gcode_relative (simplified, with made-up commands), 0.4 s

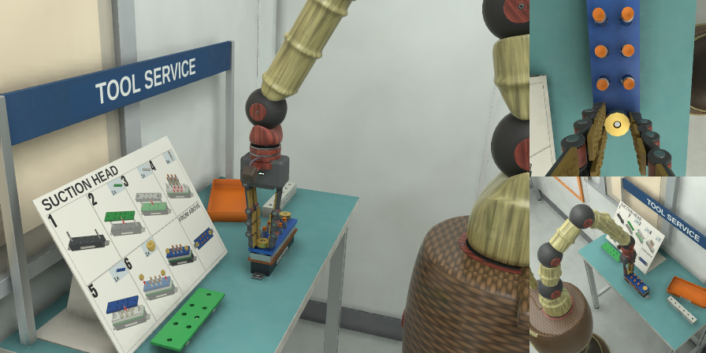R 513 18 85, -1 0 -100, -99 -13 1, 26. Base. Camera 45 985 605, 41 -85 -34, -90 -44 3

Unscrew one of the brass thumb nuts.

G91 G1 X0.1 Y0.1 Z-0.4 A-0.1 B0.1 C3.2 S18.0
